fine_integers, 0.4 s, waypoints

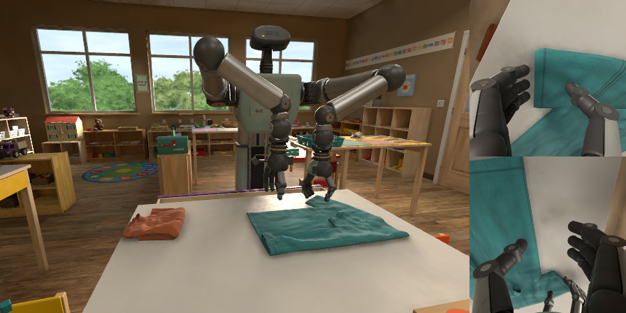R 412 -63 848, 0 -2 -100, -100 0 0, 60, tips 0 -40 145, 23 38 147, 0 38 147, -23 38 147. L 391 122 808, 0 1 -100, 82 58 1, 52, tips 0 36 145, 23 -34 147, 0 -34 146, -23 -34 147. Base. Camera 1166 -356 1167, -96 18 -23, 18 98 0
41242,-6335,84780,22132,-22154,210,5988,0,-3976,14480,2303,3759,14659,0,3782,14682,-2303,3770,14677,39121,12208,80818,-14427,-27828,-158,5210,0,3558,14517,2303,-3444,14667,0,-3422,14617,-2303,-3446,14680,0,0,0

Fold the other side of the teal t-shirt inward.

41226,-6325,84788,22134,-22156,216,5970,0,-3996,14475,2303,3716,14656,0,3779,14678,-2303,3771,14673,39067,12206,79888,-14430,-27840,-140,5246,0,3597,14521,2303,-3461,14663,0,-3406,14621,-2303,-3485,14681,12,0,-1
